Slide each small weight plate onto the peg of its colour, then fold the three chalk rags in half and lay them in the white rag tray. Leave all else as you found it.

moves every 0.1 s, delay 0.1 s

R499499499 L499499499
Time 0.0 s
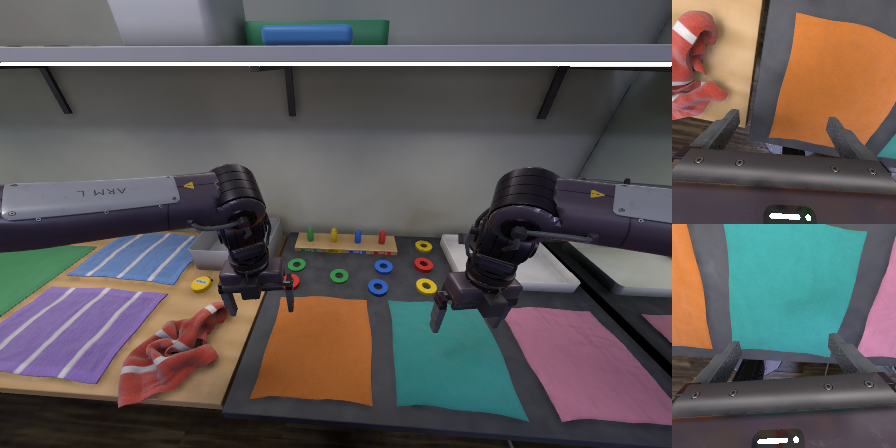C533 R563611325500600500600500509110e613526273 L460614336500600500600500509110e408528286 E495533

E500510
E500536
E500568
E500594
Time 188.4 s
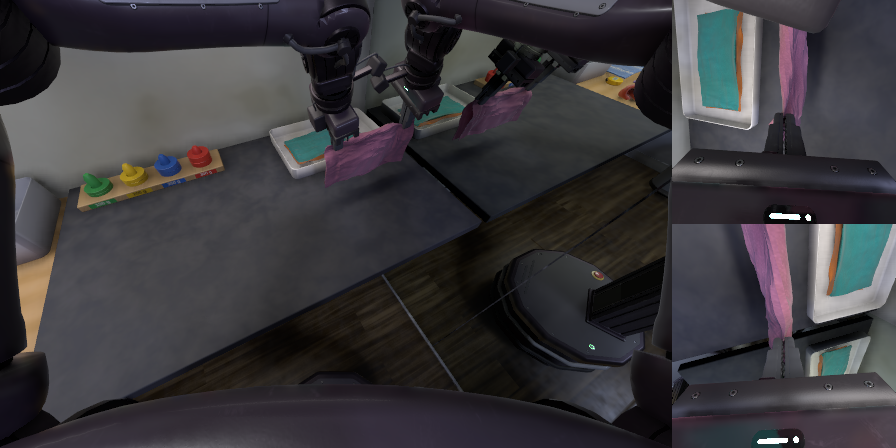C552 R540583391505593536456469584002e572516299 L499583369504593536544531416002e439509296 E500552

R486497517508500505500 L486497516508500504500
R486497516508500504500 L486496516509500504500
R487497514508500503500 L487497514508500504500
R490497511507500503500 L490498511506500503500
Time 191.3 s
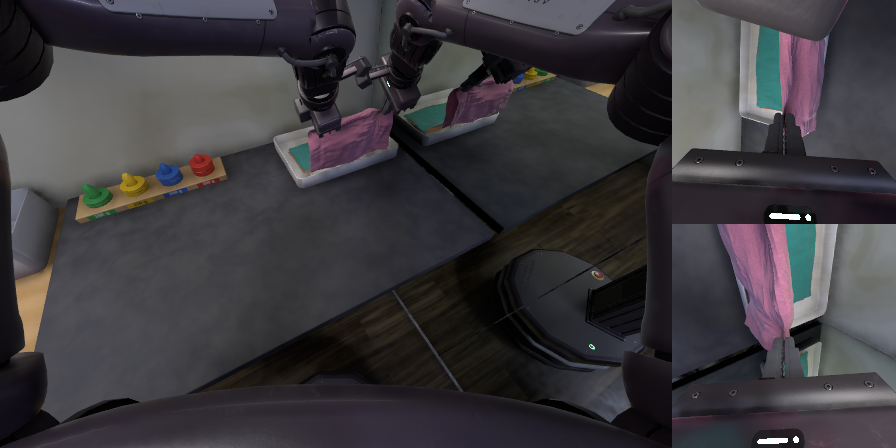C552 R531582405495584554459448576002e572520302 L490582383494584554540552424002e439508296 E500552

B542522500
B542522500
B541521500
B538520500
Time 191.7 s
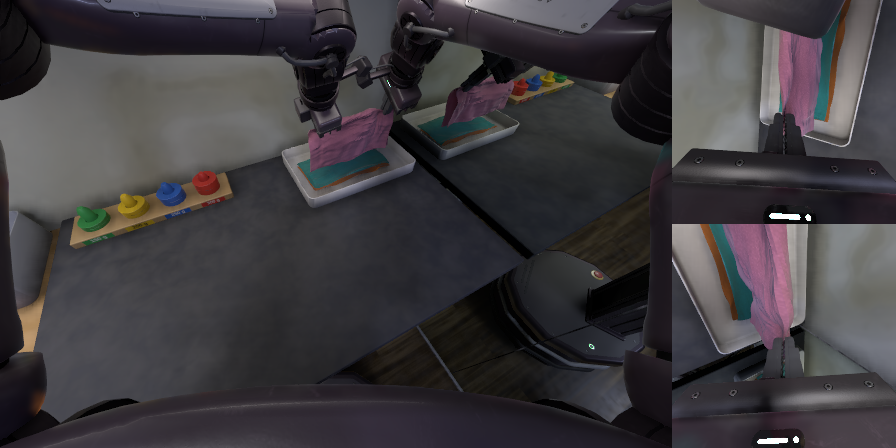C552 R531581404495584554460448575002e572520301 L490581382494584554540552424002e439508296 E500552

B534517500
B528514500
B521511500
B513507499
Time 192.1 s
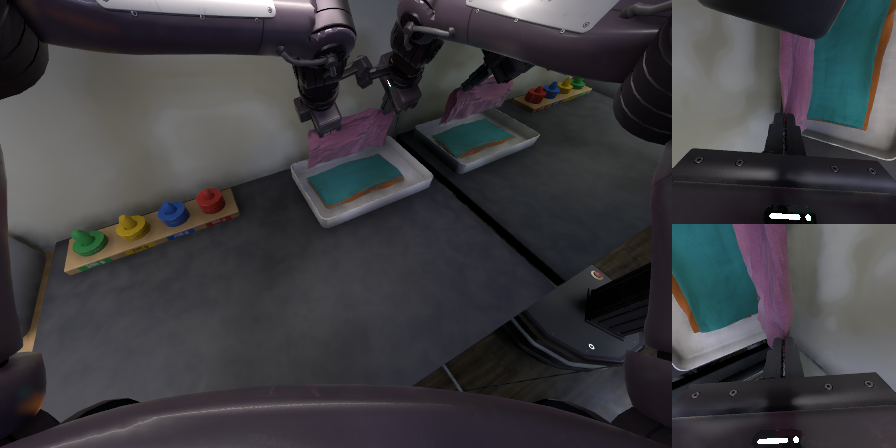C552 R531581404495584554459449576002e573519300 L490581382495584554540552424002e439508295 E500552

B505503499
hold
hold
hold
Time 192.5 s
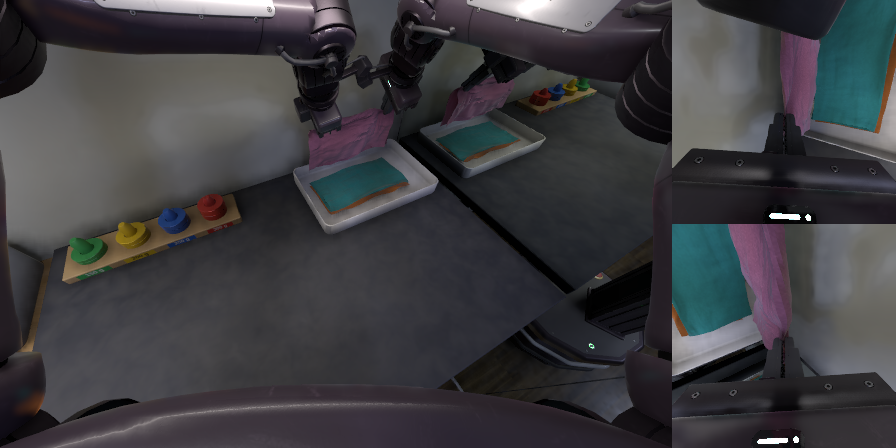C552 R531581403495584554459448575002e573519300 L490581381494584554540552424002e439508295 E500552

hold
R499501500
hold
hold
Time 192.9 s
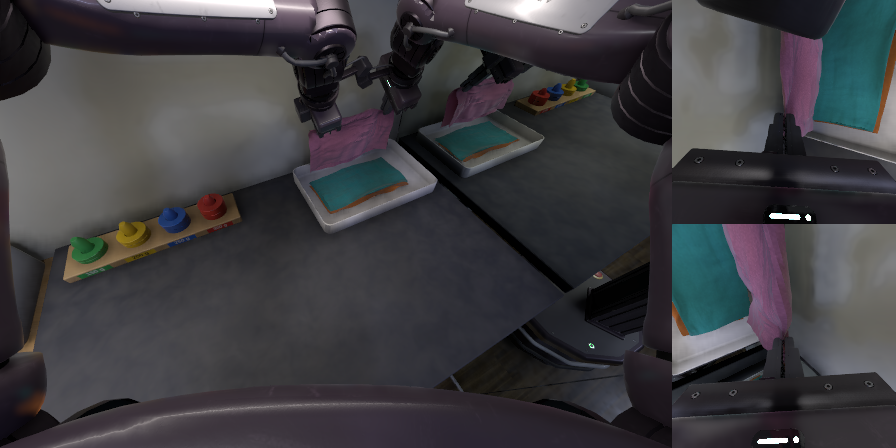C552 R531581404495584554459449576002e572520301 L490581382494584554540552424002e439508296 E500552

hold
hold
hold
hold
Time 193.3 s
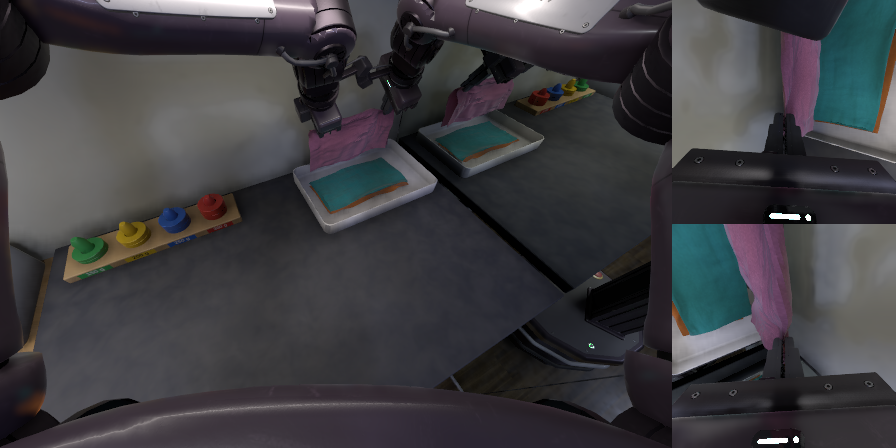C552 R531581404495584554460448575002e573520301 L490581382494584554540552424002e439508296 E500552

hold
hold
hold
hold
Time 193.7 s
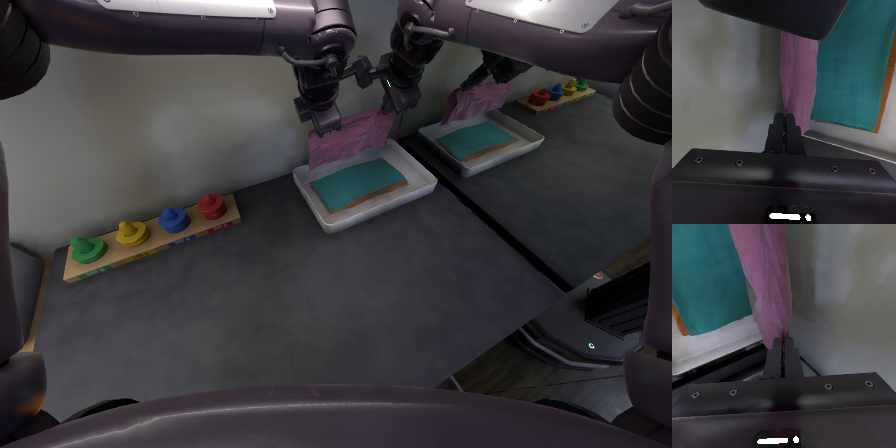C552 R531581404495584554459448575002e573520301 L490581382494584554540552424002e439508296 E500552

hold
hold
hold
hold
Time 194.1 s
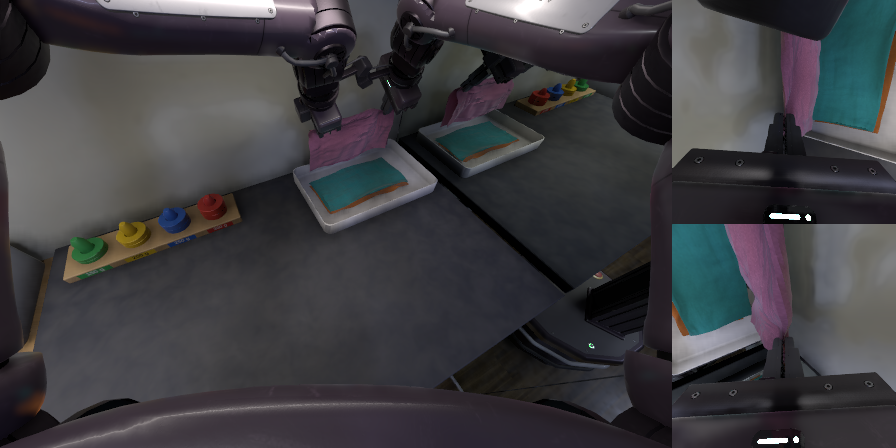C552 R531581404495584554459448575002e573520301 L490581382494584554540552424002e439508296 E500552

hold
hold
hold
hold
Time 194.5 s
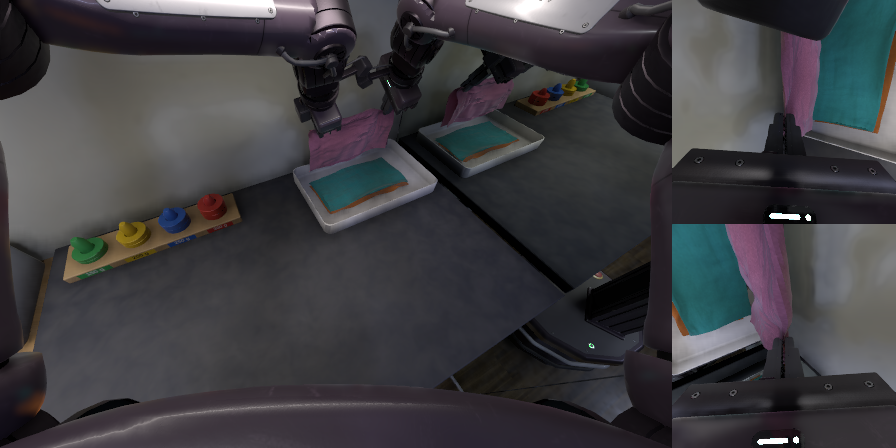C552 R531581404495584554459448575002e573520301 L490581382494584554540552424002e439508296 E500552

hold
hold
hold
hold
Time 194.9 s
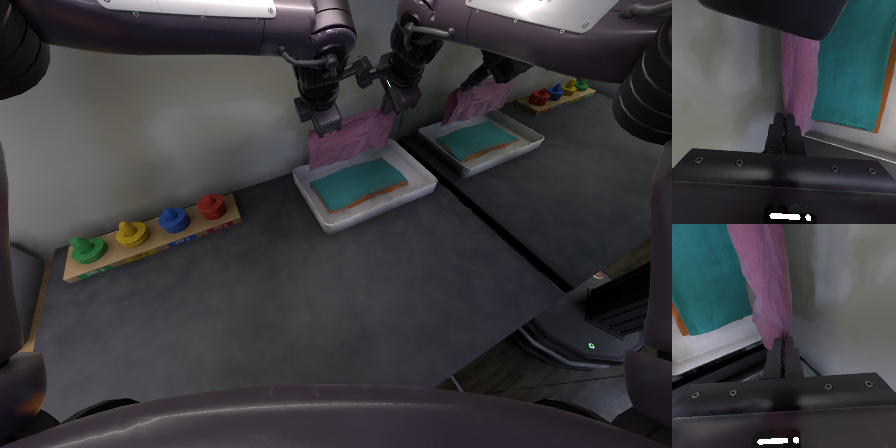C552 R531581404495584554459448575002e573520301 L490581382494584554540552424002e439508296 E500552

hold
R499502500 L499502500
R498505501501500501500 L498505501501500501500
R497508503502500501500 L497508503502500501500
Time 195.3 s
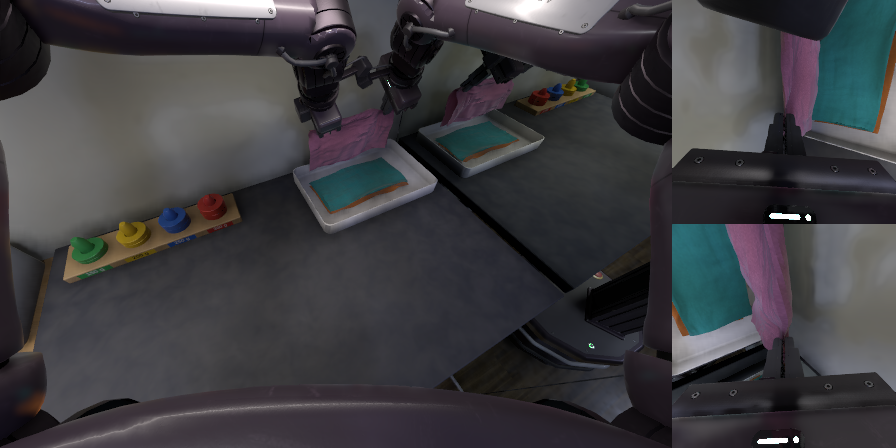C552 R531582404495584554460448575002e572520301 L490582382494584554540552424002e439508296 E500552

R496510505503500501500 L496510505503500501500
R495512505503500501500 L495512506
R496512505503500501500 L495513505502499501500
R497512503502499502500 L496512503503499501500
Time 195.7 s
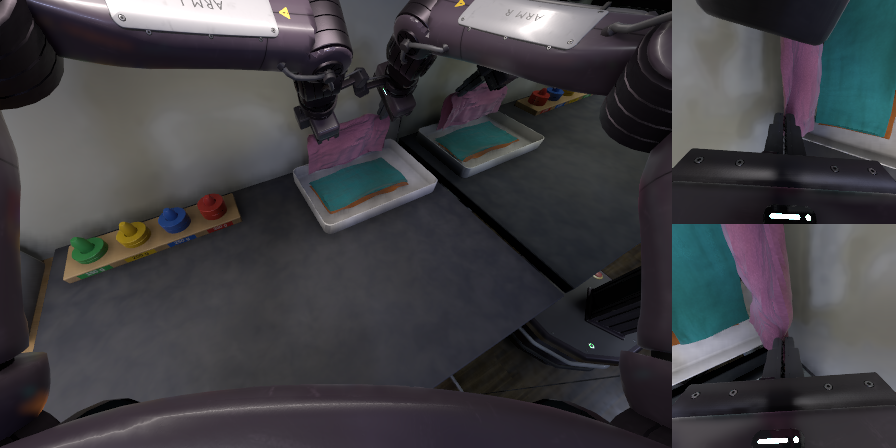C552 R529586407493582557460445574002e573523303 L489586385493582557539554426002e439511297 E500552

R498512500502499502500 L499511500503500501500
R500511497 L501511497
R503510494 L502511494500500500500
R504510491500500499500 L503510491
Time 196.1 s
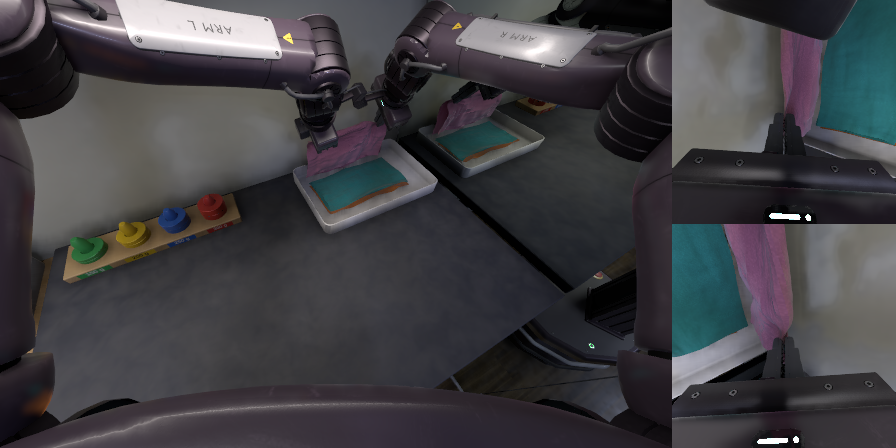C552 R528592407491580559461443572002e575526303 L488592385492580559539557428002e439513299 E500552

R505510489499500499500 L505510489499500500500
R506510488498500499500 L505510488499500499500
R506510488498500499500 L505510488498500499500e503503502
R505510488498500499500 L505510488497500499500e504503502
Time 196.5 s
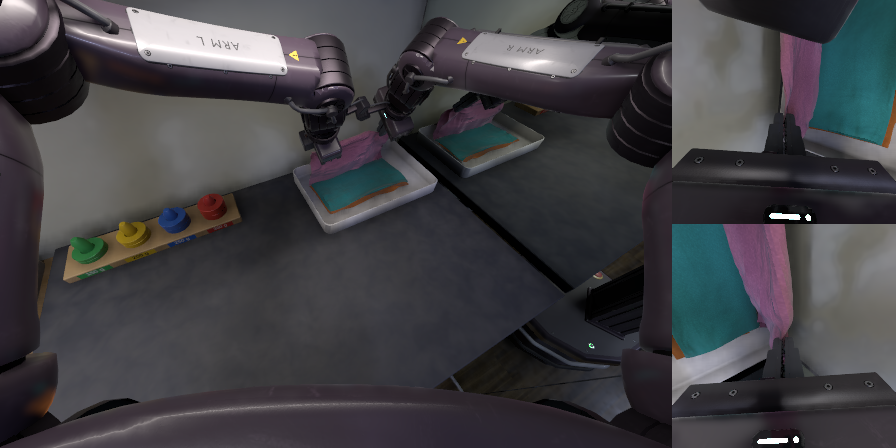C552 R531597403492581558460444573002e579527303 L490597381492581558540556427002e439515300 E500552

R505510488497500498500 L506510488497500498500e502505503
R506510488497500498500 L505510488497500498500e501506503
R505510488497500498500 L504510488497500498500e501506503
R506510488497501498500 L505510488497500498500
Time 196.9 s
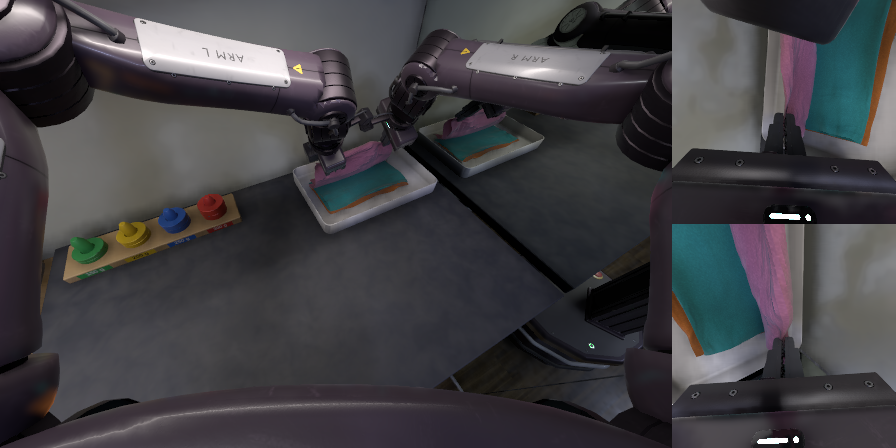C552 R533602399494584554459448575002e581527302 L493602377494584554541552425002e439515300 E500552

R506510487496500498500 L505510488497500498500
R505510488496500498500 L505511487497500499500
R505510488497500498500 L505511488497500499500
R506511488497500498500e500500500 L506510488497500498500
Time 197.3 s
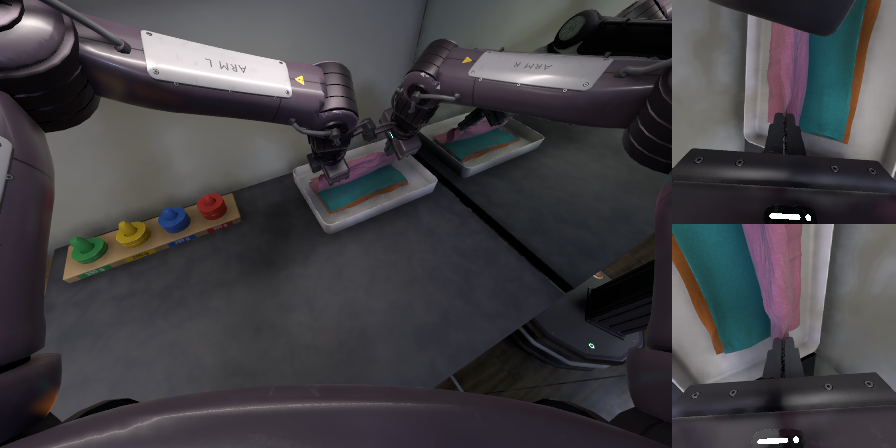C552 R536606394497587550458454578002e583528302 L495607372496586550542547422002e439517301 E500552

R506510488497500499500 L506510488496500498500
R505509488497500499500 L505510488496500498500
R505510487496500498500 L505510488497500498500
R505510488496500498500 L505510488497500498500
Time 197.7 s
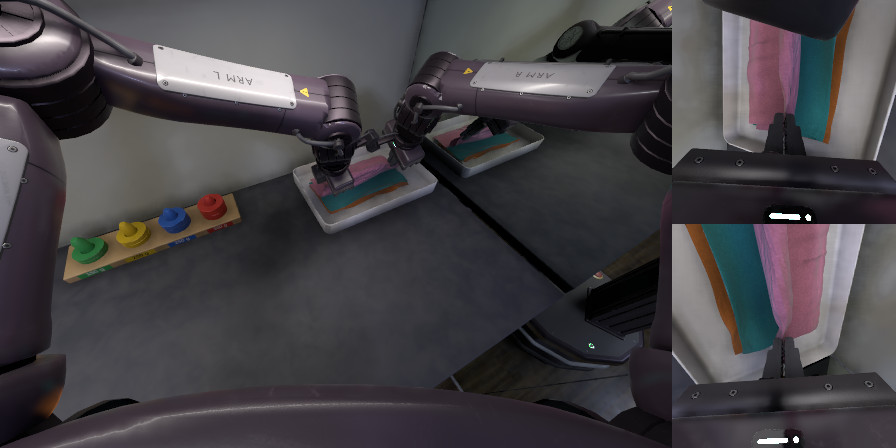C552 R539612389499589546457458580002e584528301 L498612367499589545543541420002e439520303 E500552

R505510488497500498500 L505510488497500498500
R505509489497500498500 L504509489497500498500
R504507491 L503507491498500499500
R502505493498500499500 L503505493498500499500
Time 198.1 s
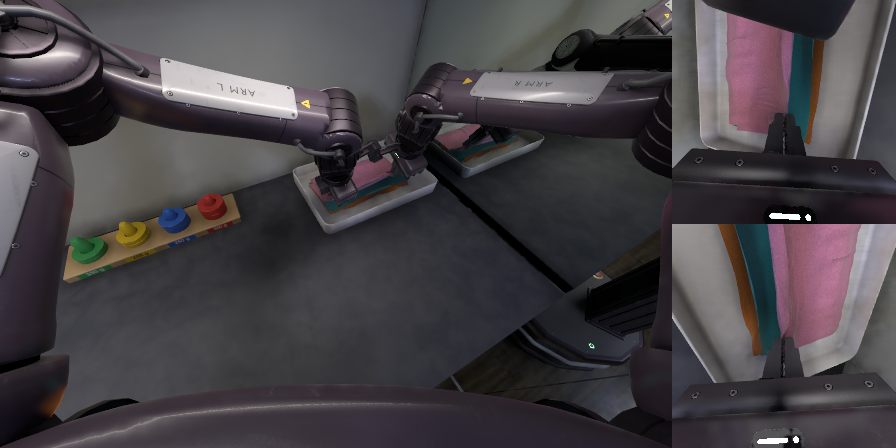C552 R541616384501591541456464582002e585529301 L500616362501591541545536418002e438522304 E500552

R502503495 L502503495
L500501497
hold
hold
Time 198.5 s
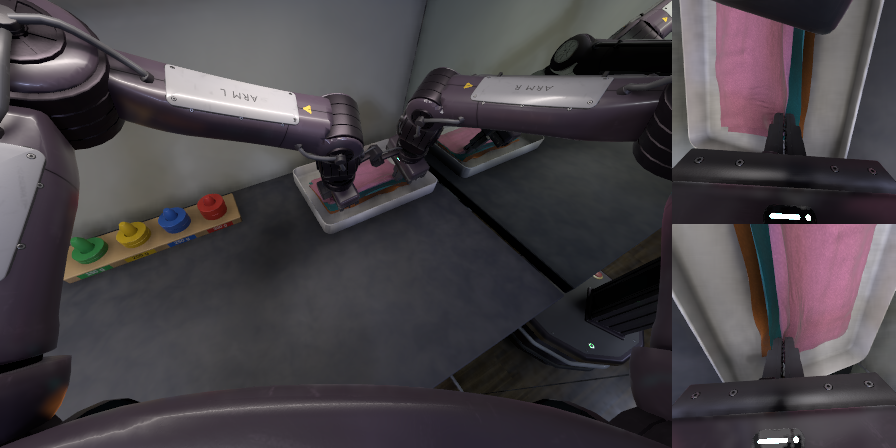C552 R542618383502592539455466583002e586530301 L501618360502592540545535418002e439523304 E500552

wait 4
L499498500
hold
L499499499
hold
R499499498500500500511 L499500498500500500511
L499499498
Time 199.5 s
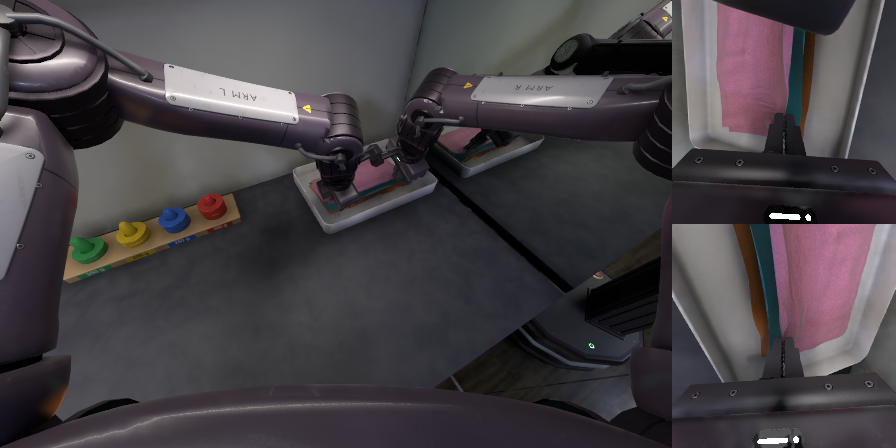C552 R542618383502592539455466583002e586530301 L501618361502592540545535418002e439523304 E500552

R500498499500500499524 L499498499500500500524
R500497499
R499497499500500500500 L500497499
L500497499
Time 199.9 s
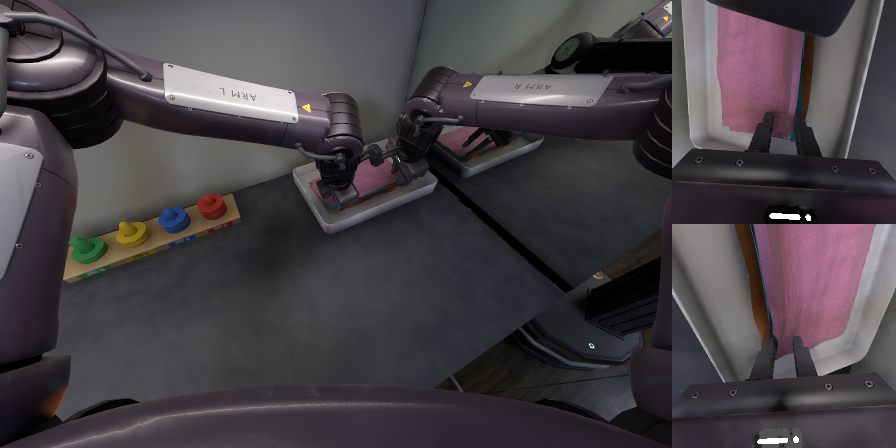C552 R542618382502592539455466583026e586529301 L501618361502592540545535418026e439523304 E500552

R500498499
L499499499
hold
hold
R500495497 L500495497499500499500e501497499
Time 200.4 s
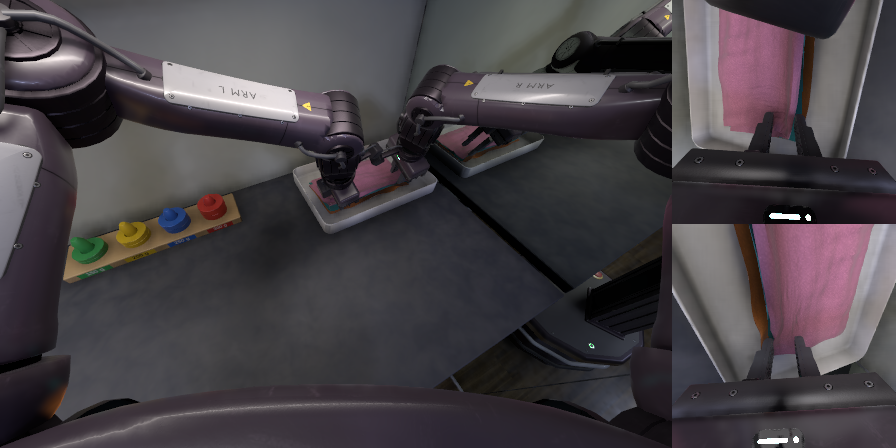C552 R542617383502592539455466583026e586529301 L501617361502592540545535418026e439522304 E500552

R500490496499500499500 L500490496
R501484495 L501484495499500499500
R501480494499500499500 L502481494498500499500
R502478492498500499500 L502479492498500499500
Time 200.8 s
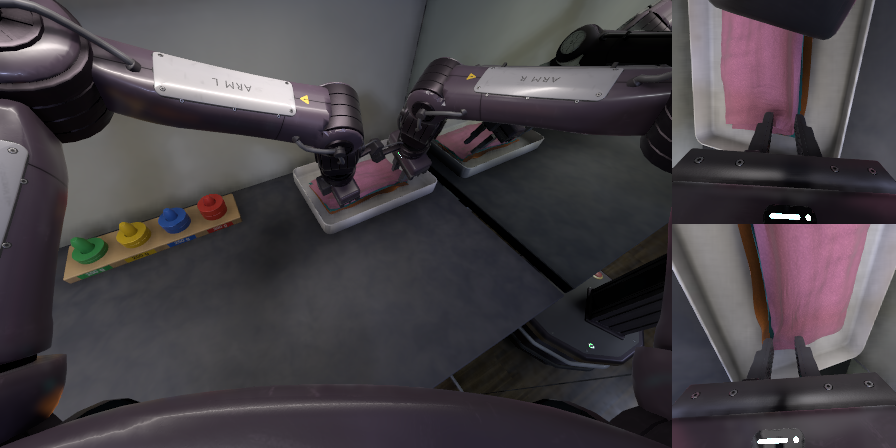C552 R543614381503592538455467583026e586527300 L502613360503592538545533417026e438520303 E500552

R503479492497500499508 L503479491498500499508
R503481489497500499500 L501481489497500499500
R503484486496500499521 L501485485496500499521
R503488482495499500500 L500488481495499500500e501493496
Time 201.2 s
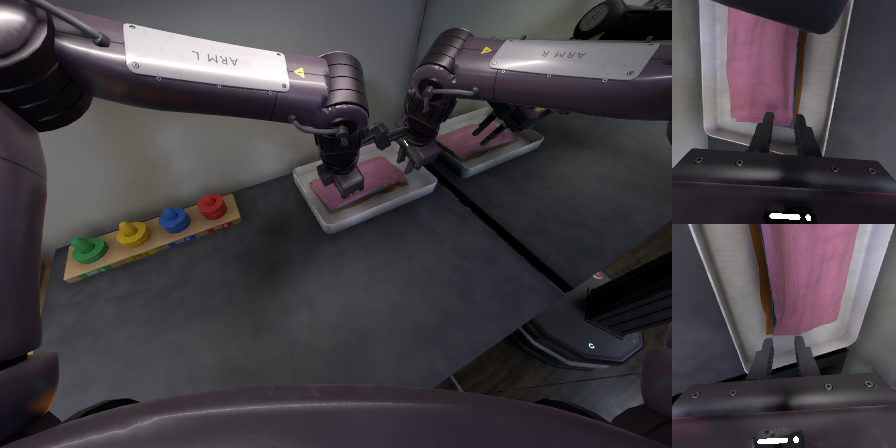C552 R544605378504594535454470584026e587523297 L503605356505594535546529416029e436516301 E500552

R503490480495499501519e504493494 L500491478495499501513e502493496
R503493481495500501500 L500493479495499501500
R502494484496500501504 L499495483496499501504
R501497488497499500500 L499497487497500501500
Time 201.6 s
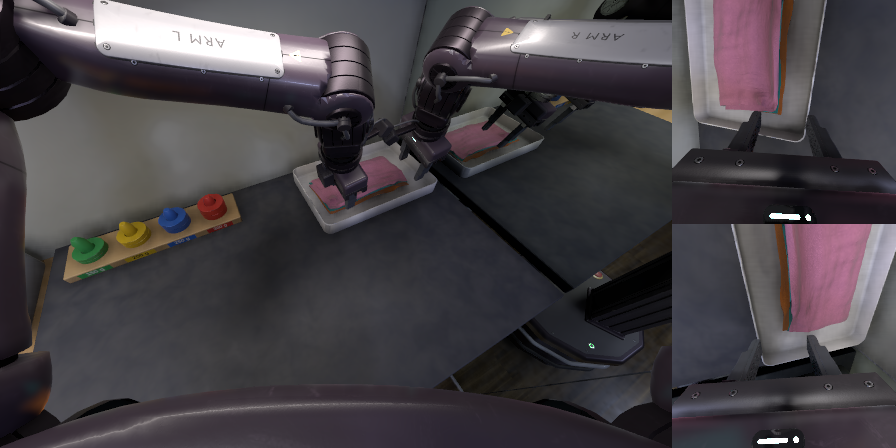C552 R546600371503596528454476586056e590520295 L503600348503596528547523415056e435513299 E500552

R500497492498499500500 L499497491498500500500
R500498495 L499498495
hold
hold
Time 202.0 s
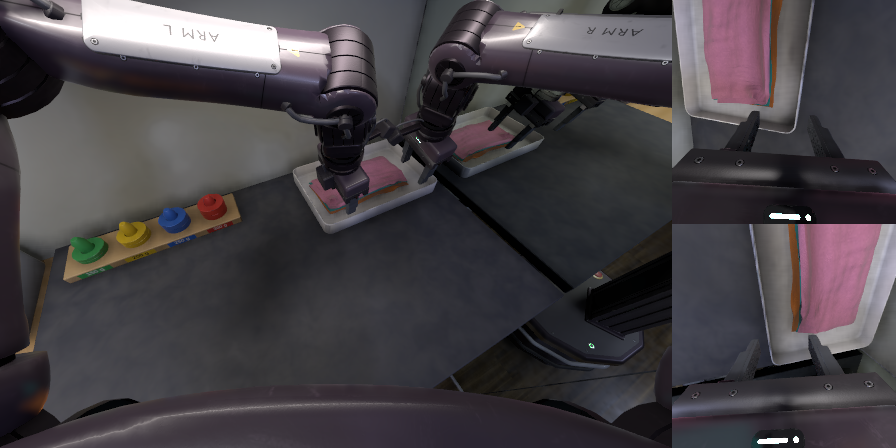C552 R546599367502597525453479586060e591519293 L503599344503597525547521414060e435513298 E500552

R499499499
R499499498500500500505 L499499498500500500505
R498498496 L497498495
R498498494499500500515 L496498492499500501516
R497497490 L493498488
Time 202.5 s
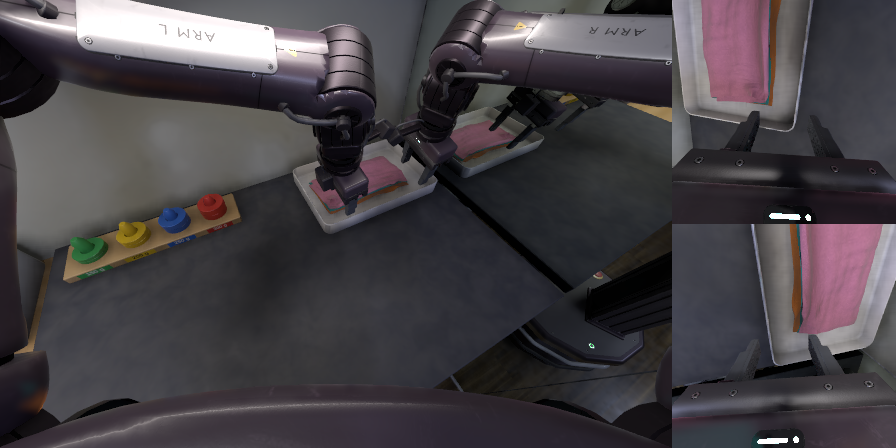C552 R546599366502597525453479586067e591519293 L503599343503597524547520414060e434512298 E500552

R496497487499500501513 L491497485499499501523
R496497486499500501500 L490497484498499501500
R496497486498500501511 L491497483498500501512
R496497486498500501500 L490497483498500501500e493495495
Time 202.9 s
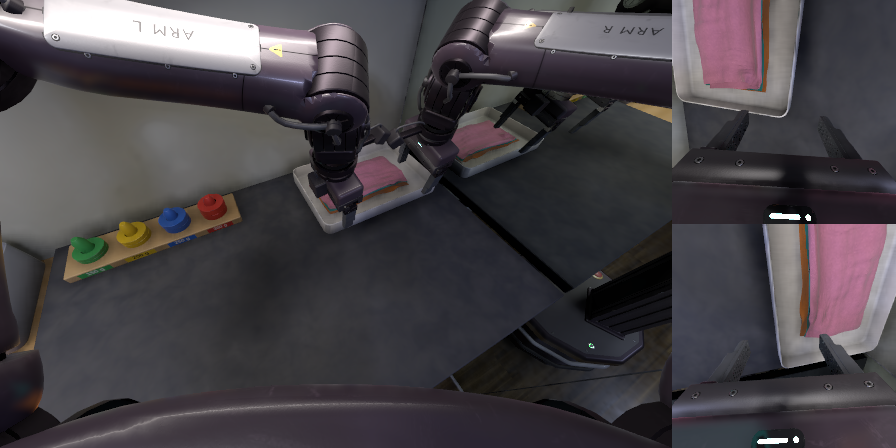C552 R545598361501597523453480586094e593519292 L499598337501598522547519414094e431511297 E500552

R496497486498500501508 L490497483498500501507e494491492
R496497487 L491497484e495493494
R496497489499500500504 L493498487499500501504
R497498492e497495499 L495498490
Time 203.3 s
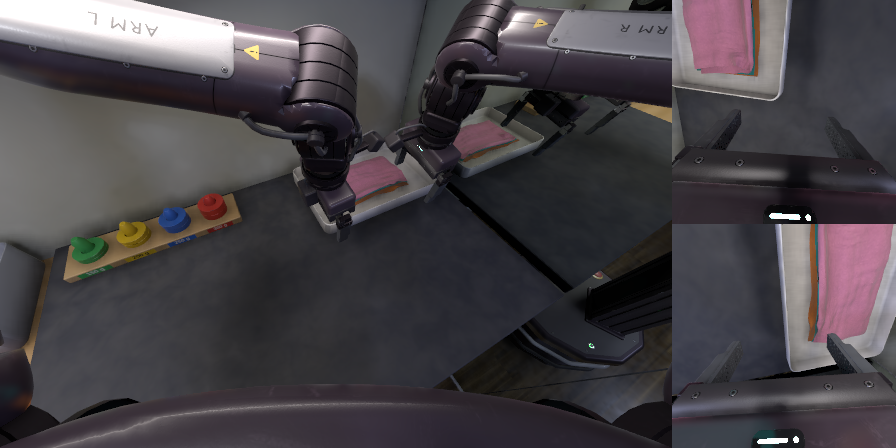C552 R543597356500598520454482587110e595518290 L496597330500598520547518413110e428508294 E500552

R498499494499499500500e497494498 L496499493
hold
L499499498
hold
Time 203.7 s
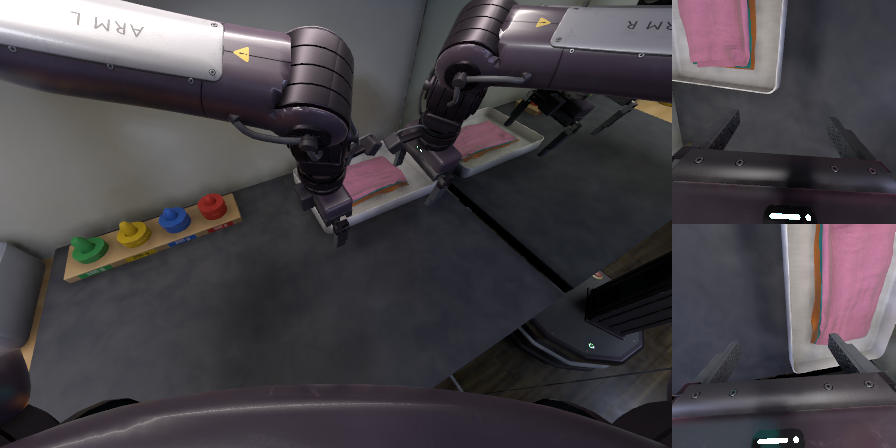C552 R543597354500598519453483586110e595516289 L495597328499598520547518413110e427508294 E500552

hold
B499500500
B493499504
B480498510
L499498497500500500500 B466497517
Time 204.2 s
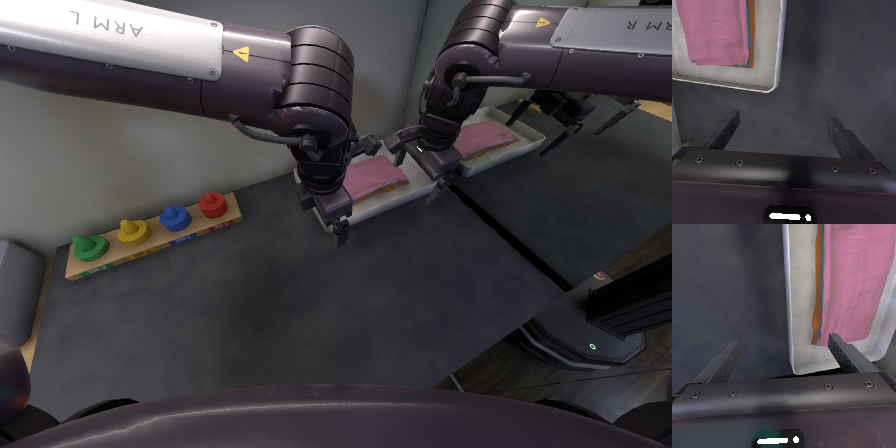C552 R543598353500598519453483587110e595516288 L494597327499598519547517413110e427508294 E500552

B454496522
B446496526
B442495529
B441494530
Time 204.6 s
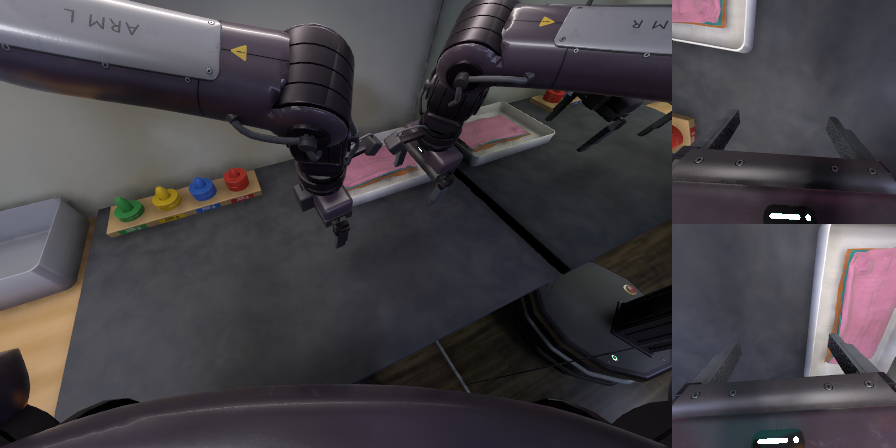C552 R543597353500598520453483586110e596516291 L494596327499598519547518413110e427508298 E500552

B445494528
B451496524
B461497520
B473498514
